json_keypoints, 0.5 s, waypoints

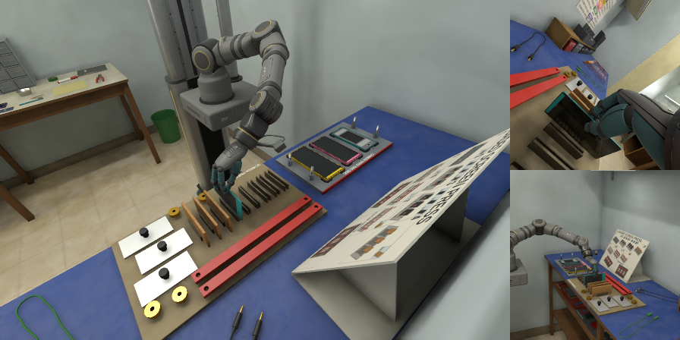R 538 -250 875, 1 -26 -97, 1 -97 26, 0, tips 12 34 104, 20 45 105, 5 45 105. Base. Camera 945 -419 1288, -64 41 -64, 60 80 -9
{"arm": {"points": [537.5, -219.7, 991.5, 538.4, -240.8, 872.9, 538.6, -260.2, 878.1], "thumb": [12.4, 34.1, 104.3], "index": [20.2, 44.6, 105.3], "middle": [5.2, 44.5, 105.3]}, "base": [0.0, 0.0, 0.000]}

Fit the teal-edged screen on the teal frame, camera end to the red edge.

{"arm": {"points": [541.0, -177.2, 1045.4, 540.7, -175.0, 925.1, 540.8, -195.0, 926.3], "thumb": [13.6, 46.9, 99.5], "index": [18.9, 39.2, 103.2], "middle": [4.6, 37.7, 101.8]}, "base": [0.0, 0.1, 0.000]}
